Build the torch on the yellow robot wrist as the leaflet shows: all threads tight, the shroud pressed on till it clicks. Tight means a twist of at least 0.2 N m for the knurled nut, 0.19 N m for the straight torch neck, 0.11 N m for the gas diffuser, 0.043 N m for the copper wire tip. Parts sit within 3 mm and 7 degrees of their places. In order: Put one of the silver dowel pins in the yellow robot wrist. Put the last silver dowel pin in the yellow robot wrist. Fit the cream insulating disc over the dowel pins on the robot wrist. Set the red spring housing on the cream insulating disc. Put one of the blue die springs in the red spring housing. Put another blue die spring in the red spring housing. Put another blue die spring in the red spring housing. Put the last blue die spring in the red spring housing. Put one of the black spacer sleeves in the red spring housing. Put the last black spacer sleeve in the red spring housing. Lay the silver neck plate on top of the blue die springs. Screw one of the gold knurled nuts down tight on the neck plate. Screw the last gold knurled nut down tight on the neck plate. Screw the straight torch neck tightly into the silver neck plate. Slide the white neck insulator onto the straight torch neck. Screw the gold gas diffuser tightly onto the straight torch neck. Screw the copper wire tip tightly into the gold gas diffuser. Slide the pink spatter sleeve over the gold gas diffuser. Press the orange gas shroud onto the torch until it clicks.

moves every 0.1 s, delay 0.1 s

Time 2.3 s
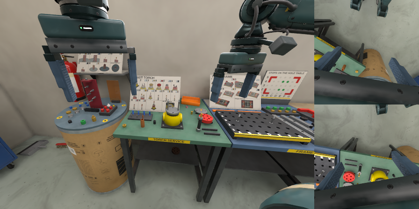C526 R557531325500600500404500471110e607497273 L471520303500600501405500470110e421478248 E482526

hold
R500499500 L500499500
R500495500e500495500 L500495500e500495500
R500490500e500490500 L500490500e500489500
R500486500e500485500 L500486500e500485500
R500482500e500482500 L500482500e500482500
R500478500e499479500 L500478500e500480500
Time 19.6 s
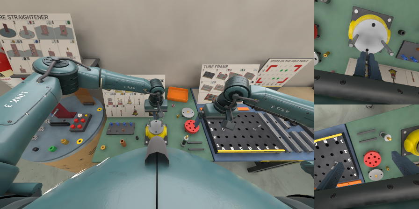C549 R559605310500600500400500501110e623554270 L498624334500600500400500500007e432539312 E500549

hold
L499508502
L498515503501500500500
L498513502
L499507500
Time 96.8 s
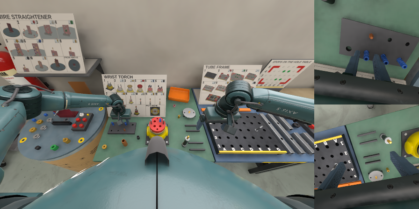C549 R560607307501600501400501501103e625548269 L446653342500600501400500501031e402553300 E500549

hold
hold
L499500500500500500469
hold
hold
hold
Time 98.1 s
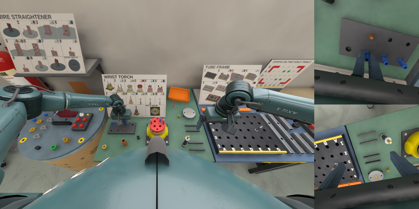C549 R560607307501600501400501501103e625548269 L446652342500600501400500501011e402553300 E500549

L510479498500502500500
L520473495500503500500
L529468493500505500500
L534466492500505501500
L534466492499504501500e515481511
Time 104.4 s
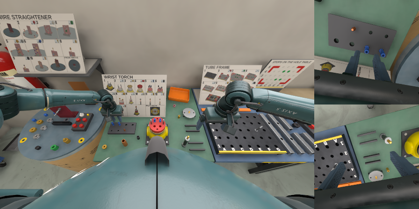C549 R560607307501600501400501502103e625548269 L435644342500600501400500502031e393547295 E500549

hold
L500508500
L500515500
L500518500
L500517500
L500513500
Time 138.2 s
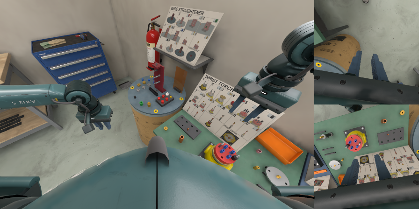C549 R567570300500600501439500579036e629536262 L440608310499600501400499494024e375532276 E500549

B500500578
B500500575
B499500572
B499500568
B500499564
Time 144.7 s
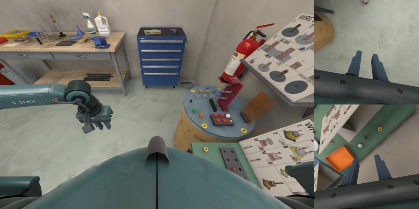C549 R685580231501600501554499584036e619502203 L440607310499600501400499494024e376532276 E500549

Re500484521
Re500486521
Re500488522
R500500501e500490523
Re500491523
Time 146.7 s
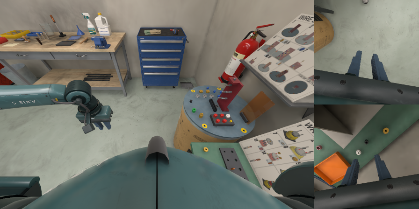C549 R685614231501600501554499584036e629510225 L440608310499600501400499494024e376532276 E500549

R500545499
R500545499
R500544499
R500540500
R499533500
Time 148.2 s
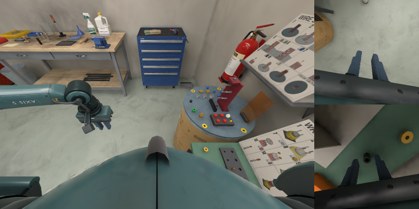C549 R685654231501600501554499584036e633545235 L440608310499600501400499494024e376532276 E500549

R500507500
hold
R500501500
hold
hold
R500500500500500500464
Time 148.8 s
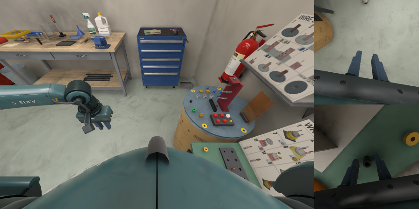C549 R685658231501600501554499584036e632549236 L440608310499600501400499494024e376532276 E500549

hold
hold
hold
hold
hold
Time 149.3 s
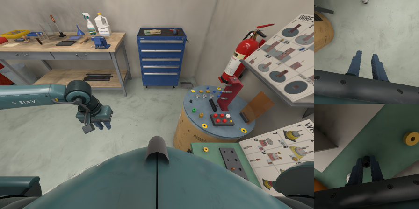C549 R685658231501600501554499584017e632549236 L440608310499600501400499494024e376532276 E500549

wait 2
R500489500
R500477500
R500463500
R499455500
R500449499
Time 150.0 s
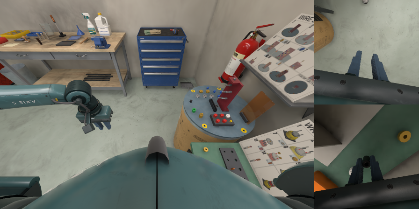C549 R685649231501600501554499584017e634538233 L440608310499600501400499494024e376532276 E500549

R500448500
R500448500
R500449500e490461494
R500449500
R499448501
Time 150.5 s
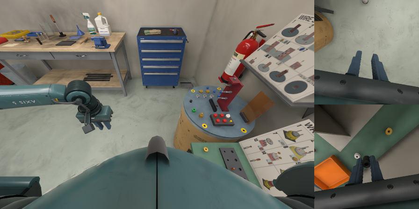C549 R685620231501600501554499584017e630514225 L440608310499600501400499494024e376532276 E500549

R499448500
R500449500
R500449500
R500450500
R500450500
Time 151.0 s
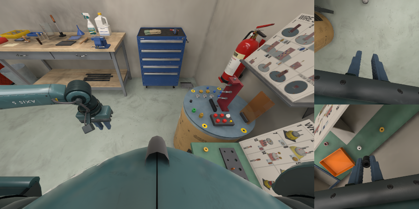C549 R685591231501600501554499584017e622496222 L440608310499600501400499494024e376532276 E500549

R500454500e487481501
R500472500
R500491500
hold
hold
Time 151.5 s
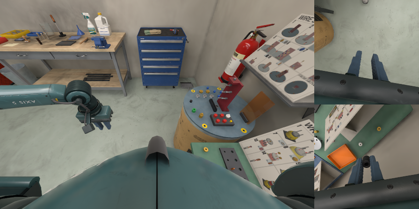C549 R685572231501600501554499584017e616488222 L440608310499600501400499494024e376532276 E500549

hold
R499501501
R497503502500499500500
R493505505500498500500e497498495
R488507508500497500500e496498489
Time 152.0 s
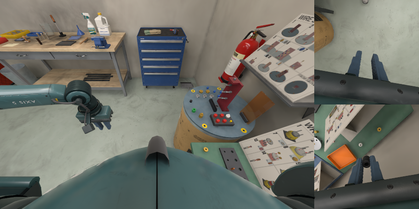C549 R684574231501600501553499585017e616488222 L440608310499600501400499494024e376532276 E500549

R483509510500496500500e494498485
R478509514500495500500e493498482
R475508517500493501500e494501477
R475506519500491500500e496506473
R476504519500490500500e497512471
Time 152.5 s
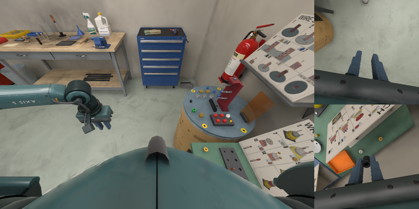C549 R673578239500600501544499590017e613487213 L440608310499600501400499494024e376532276 E500549

R478500519500490501500e500518471
R482496517500490501500e502523472
R485494516500490500500e504526475
R488492514500491500500e506529479
R492490513500493500500e508531484
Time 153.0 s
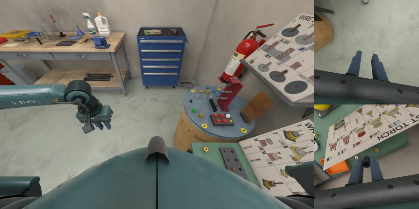C549 R663577249500600501526499597017e613497198 L440608310499600501400499494024e376532276 E500549

R495488512500494500500e509531489
R496486510500495500500e509530493
R498484508500497500500e509528497
R500484507500498500500e509524501
R501485505e509520504
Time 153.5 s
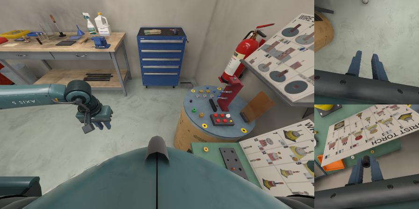C549 R661569255501600501517498599017e617513192 L440607310499600501400499494024e376532276 E500549

R501487503e507516504
R501490502e505512503
R501494501e503507502
R500497501e502502502
Re501501501
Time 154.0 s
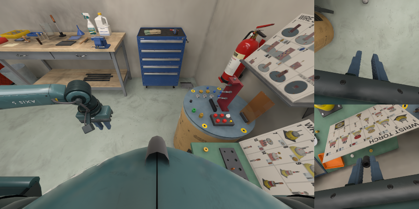C549 R661563256501600501516499599017e620522193 L440608310499600501400499494024e376532276 E500549

R500500500
hold
R500500500
R485503507499495500500
R464506516499488500500
R453508520500484500500
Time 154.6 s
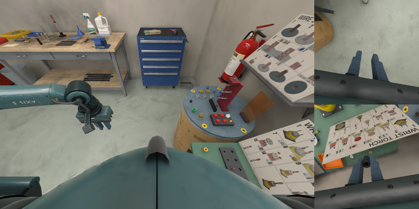C549 R656564259501600501510499599017e620522193 L440608310499600501400499494024e375532276 E500549

R450508521500484500500
R450509522500484500500e505506507
R451509522500483501500
R451509522500483501500
R450509522500483501500
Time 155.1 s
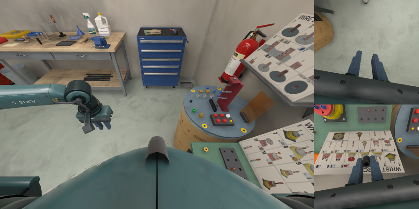C549 R629569271501600500479500598017e622523195 L440608310499600501400499494024e376532276 E500549

R451509522501483501500
R451509522501483500500
R451509522500483500500
R451508522500483500500
R451509522500484501500
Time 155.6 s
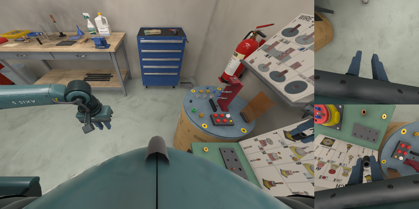C549 R602574283501600501448500586017e629526211 L440608310499600501400499494024e376532276 E500549

R451509521500484501500
R451508521500483500500
R451509521500483500500
R456508520500485500500e491519563
R462507517500487500500e487514553
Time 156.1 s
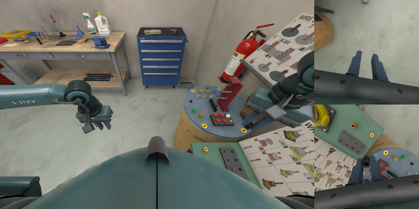C549 R575579295501600501424500565017e633537245 L440608310499600501400499494024e376532276 E500549

R475504511500492500500e491511533
R490502504500497501500
hold
hold
hold
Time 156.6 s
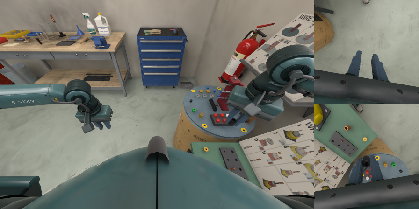C549 R566580299500600501418500557017e629541261 L440607310499600501400499494024e375532276 E500549

B500503500
B500511500
B500519500
B500523500
B500521500
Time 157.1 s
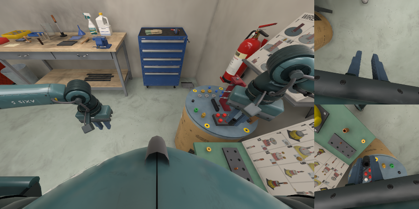C549 R566580299500600501418500557017e630541260 L440607310499600501400499494024e377532276 E500549

B500515500
B500507500
B500501497
R501500500 B500499491
B500499484
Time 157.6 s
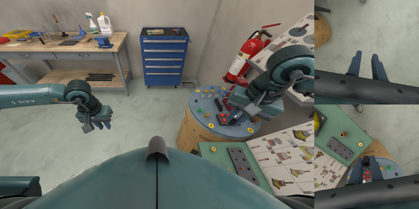C549 R566580299500600501418500557017e629541261 L440607310499600501400499494024e375532276 E500549

B501500477
B501500470
B500500464
B500500459
B500500453
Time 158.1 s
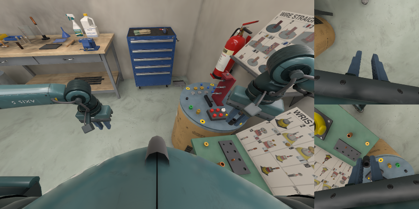C549 R566580299500600501418500557017e628541262 L440607310499600501400499494024e375532274 E500549

B500500447
B500501442
B500501438
B500500434
B500500430
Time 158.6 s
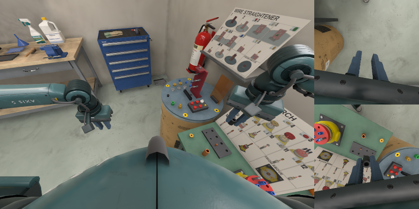C549 R566580299500600501418500557017e628541264 L440607310499600501400499494024e374532273 E500549

B500500426
B501500423
B501500422
B500500420
B500501418
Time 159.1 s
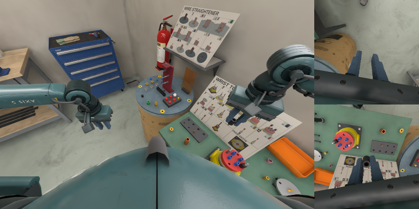C549 R566580299500600501418500557017e628541264 L440607310499600501400499494024e374532272 E500549

B500501418
B500500417
B500500417
B501500418
B501500420
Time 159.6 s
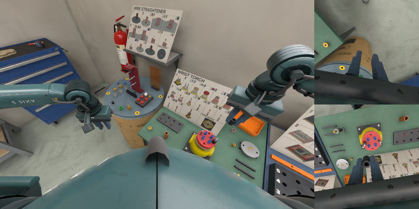C549 R566580299500600501418500557017e628541264 L440607310499600501400499494024e374532272 E500549

B500500422
B500500425
B500501428
B500501431
B500500434
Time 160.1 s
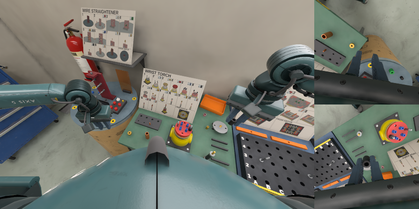C549 R566580299500600501418500557017e628541264 L440607310499600501400499494024e374532273 E500549

B500500439
B500500444
B501500449
B501500454
B500500460
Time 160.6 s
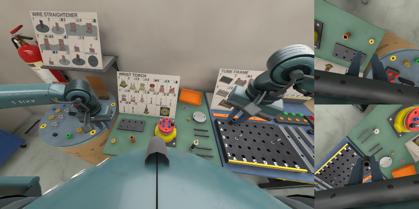C549 R566580299500600501418500557017e628541263 L440607310499600501400499494024e375532274 E500549

B500500466
B500500472
B500500479
B500500486
B500500492
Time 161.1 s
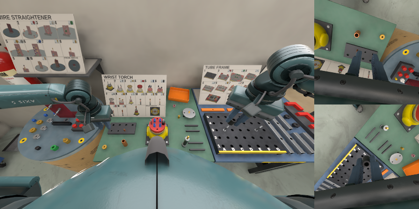C549 R566580299500600501418500557017e629541261 L440607310499600501400499494024e375532275 E500549

hold
hold
hold
R481507507500507500500
R461514513500514500500
R454517516500516500500
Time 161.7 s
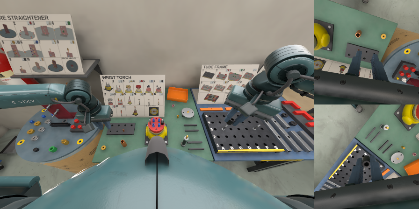C549 R563581300500600501421500561017e627542265 L440607310499600501400499494024e375532276 E500549

R455516516501516500500
R455516515501516501500e466512540
R455516515500516501500e465503537
R455516516500516501500e464502533
R455516516501516501500
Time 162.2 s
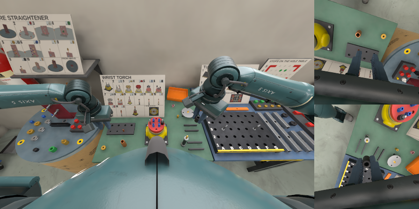C549 R538590309501600500443500582017e609549290 L440607310499600501400499494024e376532276 E500549

R455516515501516500500
R455516515500516500500
R455516516501516501500
R455516516501516501500
R455516516500517501500
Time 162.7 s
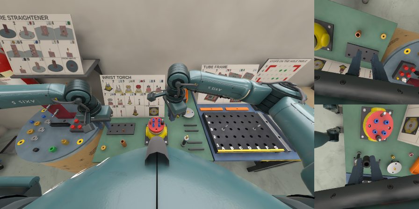C549 R513599317501600501471500596017e586554303 L440607310499600501400499494024e376532276 E500549

R456516515500516501500
R462514514501514501500
R469511511501511500500
R483507506501506500500
R495502503
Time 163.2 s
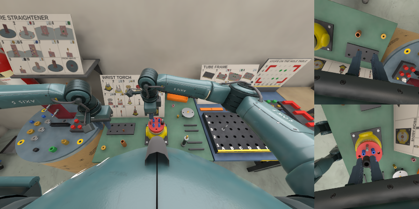C549 R491607325501600501498499600017e564558308 L440607310499600501400499494024e376532276 E500549

hold
hold
hold
hold
R500507500499500501500
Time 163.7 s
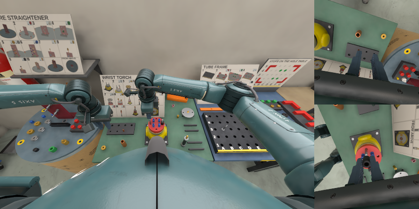C549 R490608326501600501499499600017e562558308 L440607310499600501400499494024e376532276 E500549

R500514499
R501512499499500500500
R500506500
R500505500
R500505500
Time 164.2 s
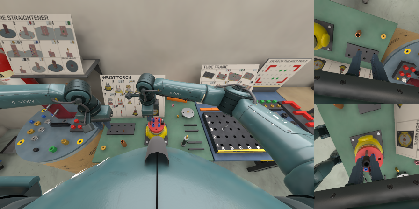C549 R490612326500600500499500600017e563561308 L440607310499600501400499494024e376532276 E500549

R500504500
R500504500
R500506500
R500507500
R500508500
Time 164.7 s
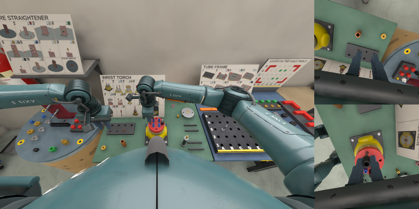C549 R490615326501600500499500600017e562562307 L440607310499600501400499494024e376532276 E500549

R500507500
R500505500
R500503500
hold
R500501500
